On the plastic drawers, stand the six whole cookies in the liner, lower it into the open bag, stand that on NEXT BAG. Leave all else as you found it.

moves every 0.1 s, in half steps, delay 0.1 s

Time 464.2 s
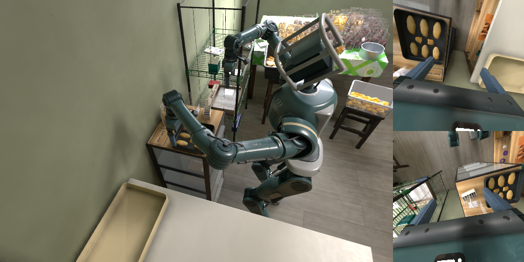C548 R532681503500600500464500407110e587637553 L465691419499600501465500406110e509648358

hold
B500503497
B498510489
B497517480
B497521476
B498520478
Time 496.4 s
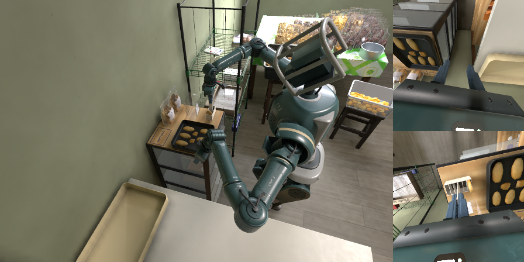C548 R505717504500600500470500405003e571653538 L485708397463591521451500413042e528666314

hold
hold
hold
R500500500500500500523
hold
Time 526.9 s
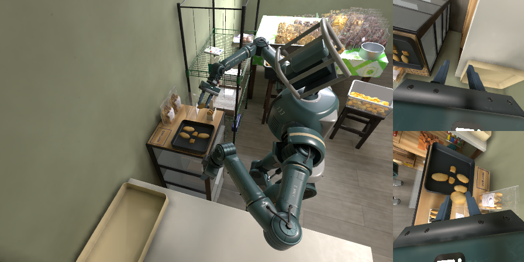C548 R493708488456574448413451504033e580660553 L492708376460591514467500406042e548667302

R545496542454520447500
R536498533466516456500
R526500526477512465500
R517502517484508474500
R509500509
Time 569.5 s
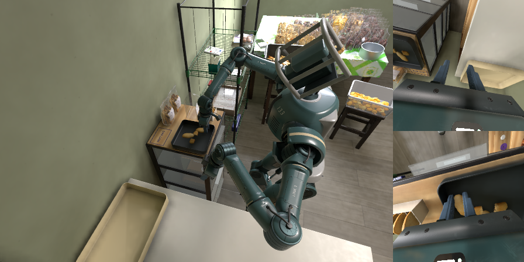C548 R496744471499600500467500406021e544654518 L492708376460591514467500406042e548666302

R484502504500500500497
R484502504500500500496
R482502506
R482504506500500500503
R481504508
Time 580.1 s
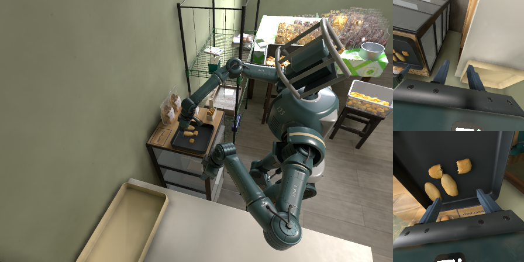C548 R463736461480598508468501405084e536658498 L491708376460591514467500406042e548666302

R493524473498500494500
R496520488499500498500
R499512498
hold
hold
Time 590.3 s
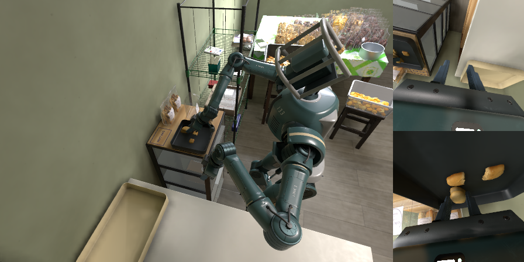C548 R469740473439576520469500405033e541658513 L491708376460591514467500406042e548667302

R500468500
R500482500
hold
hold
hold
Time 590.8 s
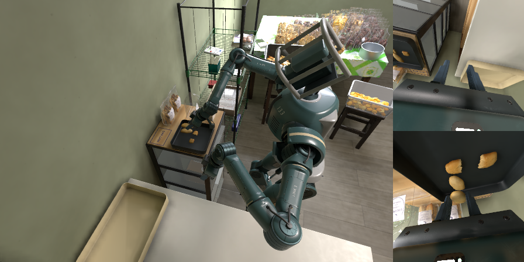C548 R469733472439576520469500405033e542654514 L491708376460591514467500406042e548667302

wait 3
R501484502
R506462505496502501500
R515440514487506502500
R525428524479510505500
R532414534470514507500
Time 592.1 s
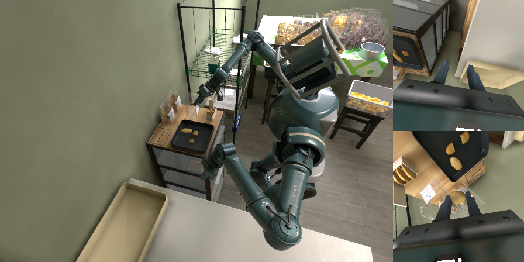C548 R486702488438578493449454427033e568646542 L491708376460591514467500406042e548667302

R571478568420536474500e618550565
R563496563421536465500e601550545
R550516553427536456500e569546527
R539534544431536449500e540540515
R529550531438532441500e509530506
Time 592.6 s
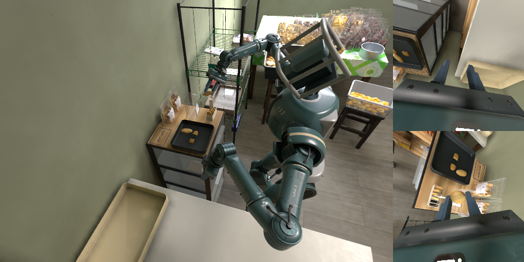C548 R503701504452576455418443491033e597658558 L492708376460591514467500406042e548667302

R521558522445526441500e491524501
R512556513454522447500
R509546509463518455500
R506534505474512467500
R502524503484508477500
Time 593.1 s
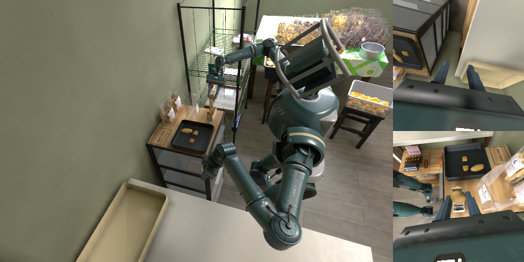C548 R507714509474567431404491527033e595665558 L491708376460591514467500406042e548667302

R500512500492504489500
hold
hold
hold
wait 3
R504506495505508497500
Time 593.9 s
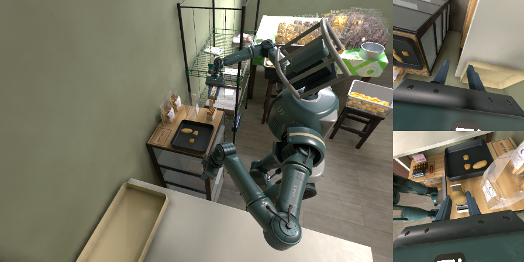C548 R507716509477565428405500530033e593667558 L491708376460591514467500406042e548667302

R506514491509514496500
R505528494508512497500
R502542496
R500546497502502499500
R499542498502500499500
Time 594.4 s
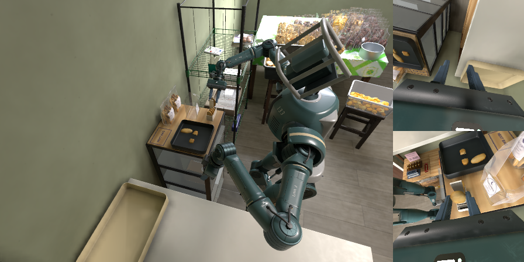C548 R508722507473569433407500537033e595667558 L492708376460591514467500406042e548667302

R499536496
R499530496
R500530500500500500496
R500522500500500500508
hold
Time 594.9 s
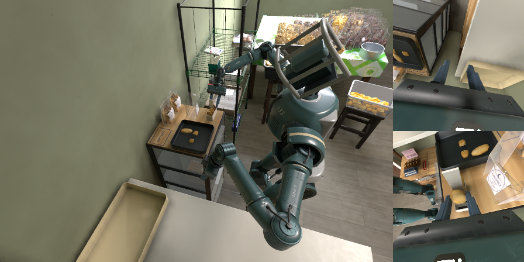C548 R508731506474569433407501537033e592670558 L491708376460591514467500406042e548667302

R500504500
Re499492498
hold
hold
hold
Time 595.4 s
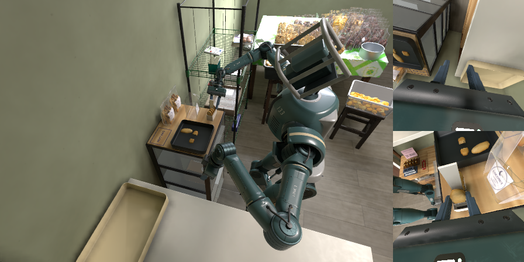C548 R508733507474569433407500537033e592670558 L491708376460591514467500406042e548666302

R500500500500500500510
R500500500500500500509
hold
hold
R500496500
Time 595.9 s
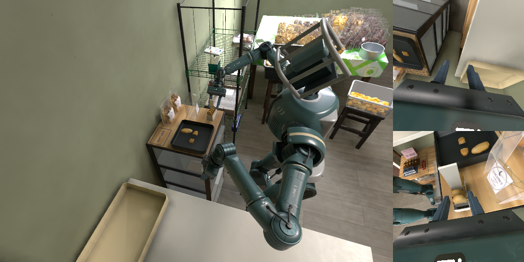C548 R508733506474569433407500537042e592670558 L491708376460591514467500406042e548666302

R500482500
R501462502
R498438501501500502500
R494418499503498505500
R490406493506496508500
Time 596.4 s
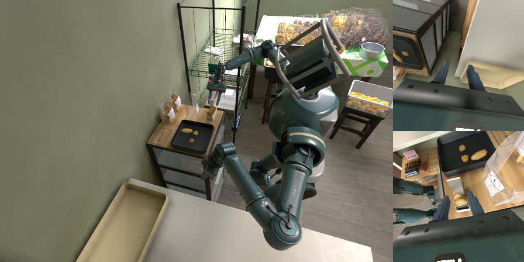C548 R508723507473570433407499537042e594668558 L491708376460591514467500406042e548667302

R484406484510494510500
R471422474522486516500e471454487
R459446460534476520503e446448477
R444474446549464527500
R433498437558454532500
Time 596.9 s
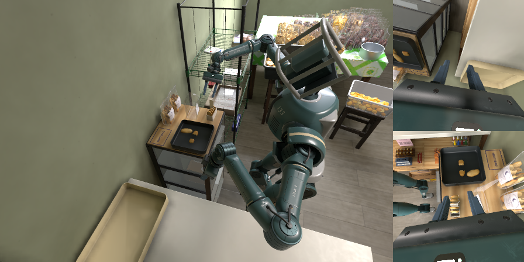C548 R500703500472578445404480521045e589657556 L492708376460591514467500406042e548667302

R427516432563446533500
R427530432564442531500
R429546435561436523500e397476411
R435560441557430514500e401492403
R444570449551426503500
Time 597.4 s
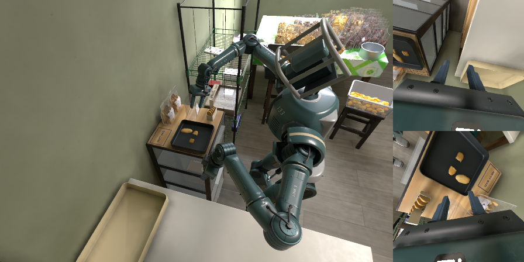C548 R481710483471593479420464453045e562648538 L491708376460591514467500406042e548666302

R452576458547428493500
R462572468539436489500
R474560477530448486500
R482544486522462489500
R489530491514474492500
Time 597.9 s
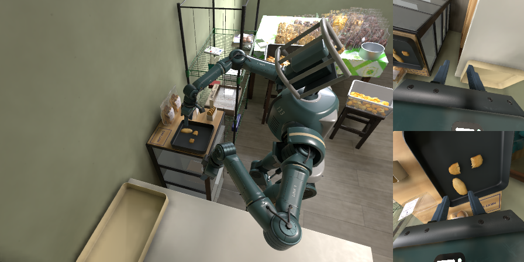C548 R470728473485599501460495408045e541655513 L491708376460591514467500406042e548667302

R494516495508486497500
hold
hold
hold
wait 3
R496512501498494494497
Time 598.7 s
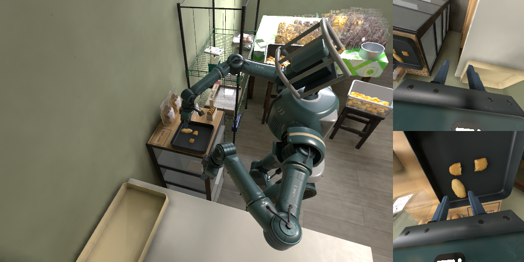C548 R469730473487599505469500405045e538658508 L491708376460591514467500406042e548667302

R491524501496486488496
R487534502497478485500
R488538504497476485500
R491538501496482488500
R496534501497490492500
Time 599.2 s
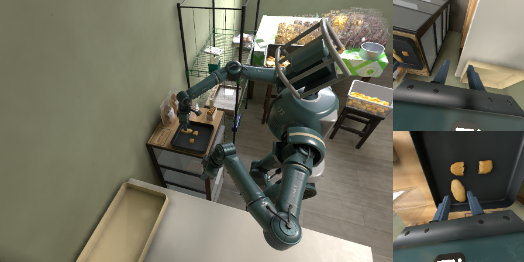C548 R467737473497600501482500402041e536666502 L491708376460591514467500406042e548667302

R498530501
R500524500500500500497
R500514503501508502496
R501504504501518502500
R503500508500524500497
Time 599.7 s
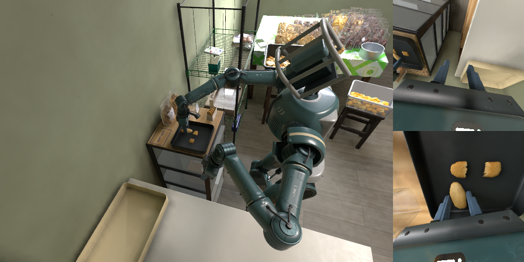C548 R466744473500600499484499401037e535672499 L491708376460591514467500406042e548667302

R503498510500526500500
R504500516500520500497
R508500521500512500500
R509500526500508500497
R508500521
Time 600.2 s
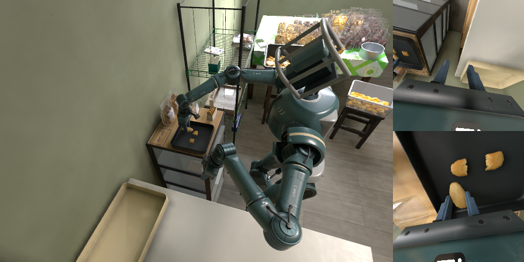C548 R467744477500600500466500406031e536671503 L491708376460591514467500406042e548667302

R505502514499502498500
hold
hold
hold
R496492501500496500505
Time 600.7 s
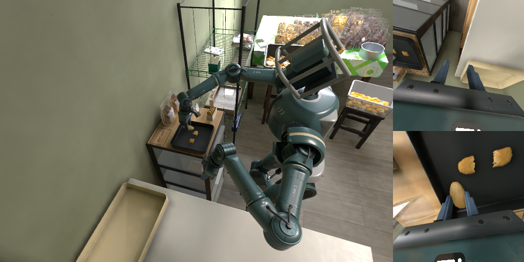C548 R469744480500600499464499407028e537670506 L491708376460591514467500406042e548667302

R487484502501494502500
R473486507
R463494510500498500500
R465504510
R476510507502498499487
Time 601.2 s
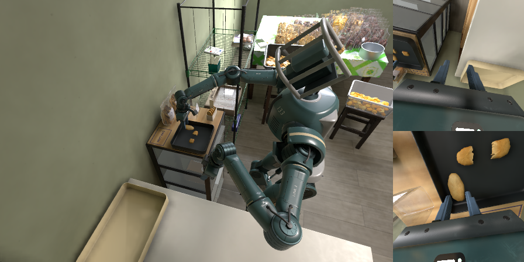C548 R463741482500600499467499406033e535672500 L492708376460591514467500406042e548667302

R489512505
R496510501
R498506501
R500504500
R504502499
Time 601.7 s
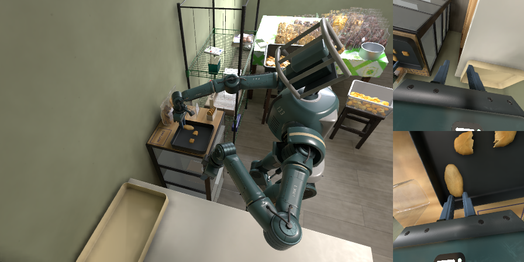C548 R460744482501600500468500405020e534677491 L491708376460591514467500406042e548667302

R509500499
R514500500
R518500497
R519500496
R519500496
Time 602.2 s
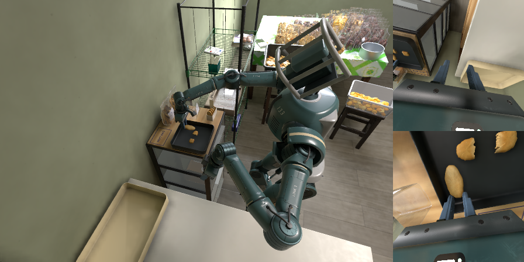C548 R463744482500600500468500405020e535674498 L491708376460591514467500406042e548667302

R520500498
R519502496
R519502496e505484521 Le502500499
R519502496500502500497
R518502494500500500496
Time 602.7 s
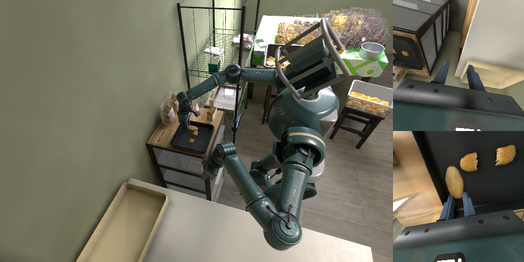C548 R468744481500600500468500405021e537670505 L492708376460591514467500406042e548667302

R518502494499500498510
R520506493499500498503
R520506493
R518506494
R514506495
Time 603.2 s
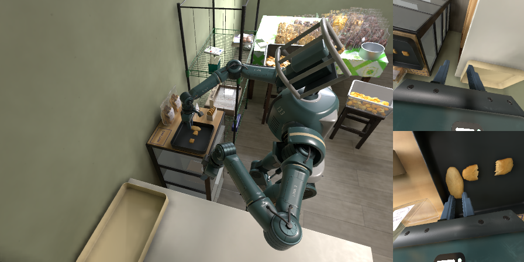C548 R473743480500600500467499406017e538667510 L492708376460591514467500406042e548666302

R508504497500500500497
R503502500
R501496502
R500486500500500497491
R504474495500508500491
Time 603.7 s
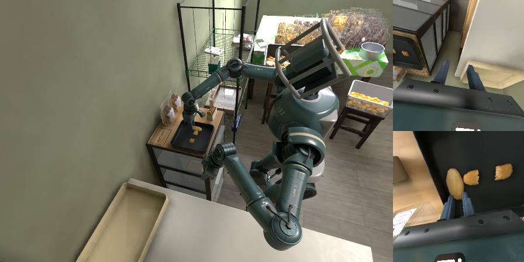C548 R475743479500600500467500405018e539666511 L491708376460591514467500406042e548666302

R511468487500516500495
R522466482500530500492
R531470475500542500500
R529476479500552500500
R521482488499558498500e507470503
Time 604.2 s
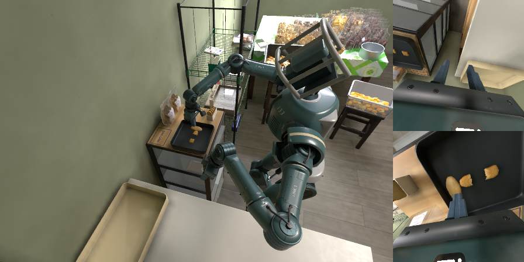C548 R479736475500600500448500414000e540660513 L491708376460591514467500406042e548666302

R512490499499564498500e503480500
R506494505500570497500e504488502
R504494509500578497500e504488502
R503494510500580500500e504484502
R501494509500578500500
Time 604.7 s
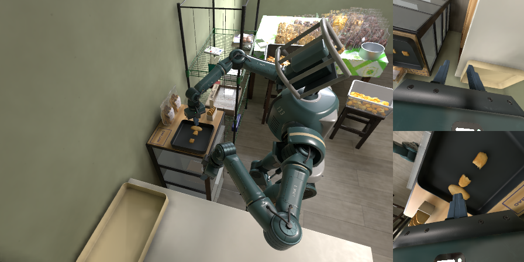C548 R482732475501600500408500460000e542655514 L491708376460591514467500406042e548666302

R503496508500574500500
R503494508500564500500
R503496508500550500500
R501498504499536498500
R500498503500526500500
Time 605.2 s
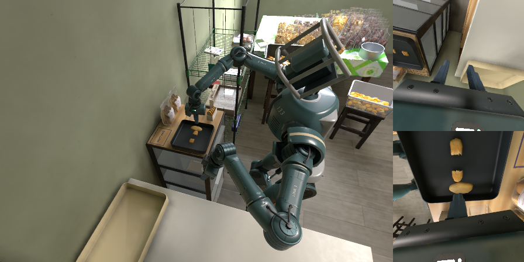C548 R483731477500600500402500521000e543652515 L491708376460591514467500406042e548666302

hold
R500498500500504500500
R500500500
hold
hold
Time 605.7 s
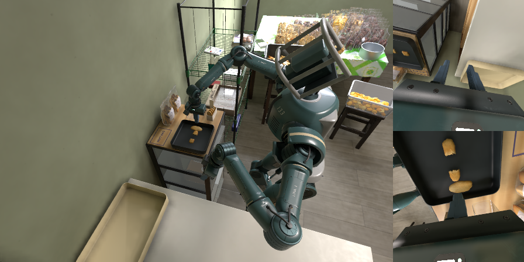C548 R483731477500600499406500533000e543651515 L491708376460591514467500406042e548666302

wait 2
R496508488504500492500 L497502520500508500460
R491518477510498483500 L495504541501518502460
R486528466514498475500 L492508565502528503463
R484532460516500471500 L489510584504536502500
R488530462513500473500 L487512605504546502500
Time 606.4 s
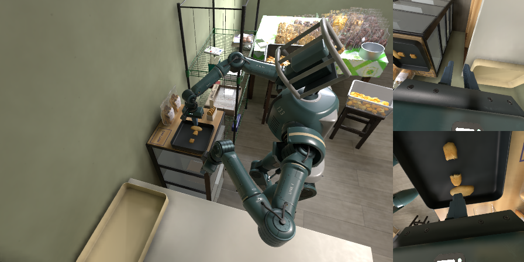C548 R481734473511599505406509532000e538657504 L491709384461590519456500410020e543665305

R490526473510498480500 L486514618504552502500
R492522486507500490500 L486512625505554504500e422480570
R497518492 L488512627505554504500
L486514625503554505500
R498502501500500500500 L487520620505552504500
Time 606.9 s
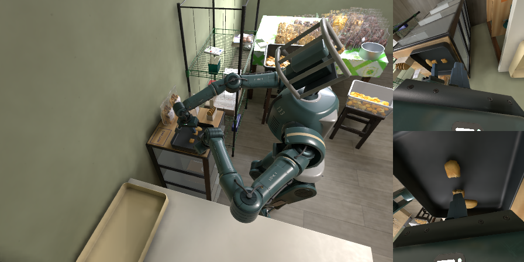C548 R479741466527595513408521534000e533671484 L488712415473588538420501440000e523660322

L490532596505542504500
L492550572504532502500
L496570542502520503500e478526538
L498584521501510502500
L499582506
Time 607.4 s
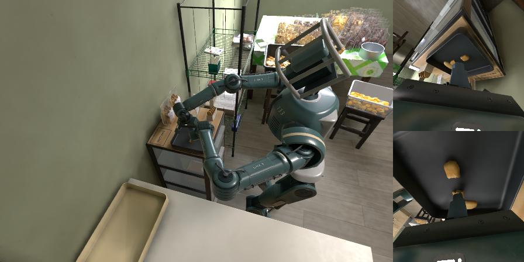C548 R479741467527595513408521534000e533671483 L486723439486587548404500471000e511665340

L500568500
L500552497
L499538498
L499528498
L500524500
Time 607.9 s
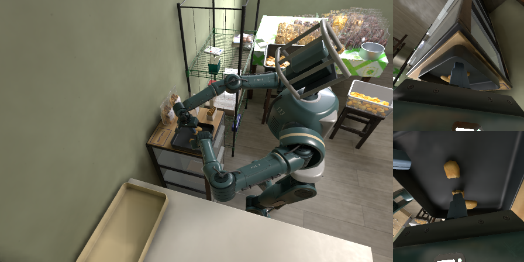C548 R479741467527595513408521534000e533671484 L486740439486587548404500472000e510673342

L500514500
hold
hold
R500508500 L502508499
R500512500 L502510499
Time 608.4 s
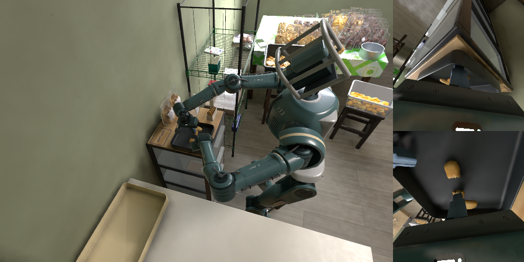C548 R479741467526596513408521534000e533671484 L486743440486586548404500472000e510674342

R500510500
hold
hold
R498506501
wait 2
R499506506
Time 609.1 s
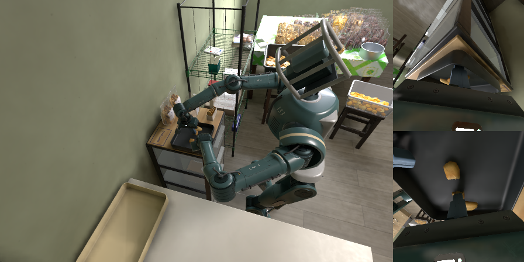C548 R479742467527596513408521534000e533672483 L486743440485586549404499472000e510674342

R500506510
R502506516
R504506516
R508506514
R510506510
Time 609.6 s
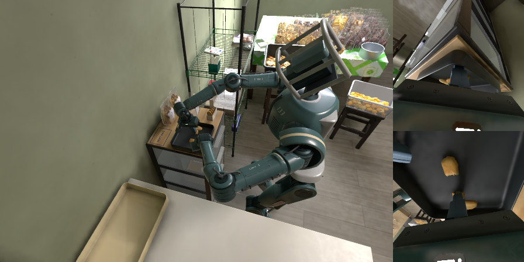C548 R479742469526596513408521534000e533671486 L486743440485586549404499472000e510674342

R509506509
R503508508
R499508508
R494506509
R491506511
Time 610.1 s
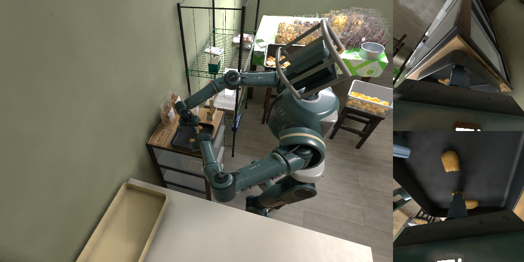C548 R480742470526596513408521533000e533669489 L486743440485586549404499472000e510674342

R490508510
R490508507
R489506508
R489506508
R490506510
